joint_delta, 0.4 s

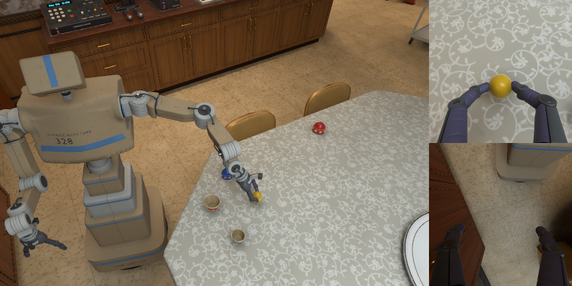R joints 28 -8 -3 89 -13 -115 -72, 432 -202 -4, 0 0 -100, 0 100 0, 126, tips 0 -74 146, 0 74 147. L joints 85 71 -97 60 -62 -22 -122, 390 737 59, 16 48 -87, 95 -32 0, 35, tips 0 26 145, 0 -26 146. Torso joints 441. Base. Camera 1106 401 1191, -69 14 -71, 21 98 -1

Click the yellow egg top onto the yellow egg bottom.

R501500499499500500501500i500500500 L472491495488531510502486t500479492i500531488 B500500500
